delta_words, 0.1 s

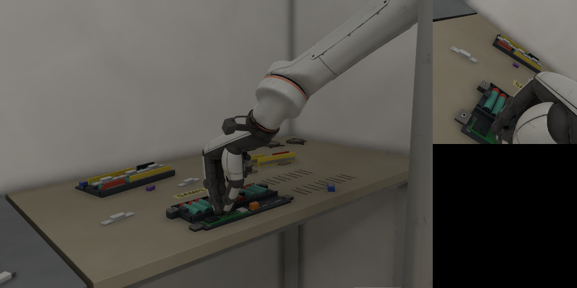R 6 317 862, -5 100 4, -61 -6 79, 0, tips 21 63 174, 34 70 177, 5 69 176, -14 61 79, -31 59 72. Base. Camera 1149, -1 21 98, 100 3 0

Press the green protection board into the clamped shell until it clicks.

R right 3 down 2 near 2 tipnear 1 tipright 2t504527488i495488494m502490494r500501500l500500500 B500500500
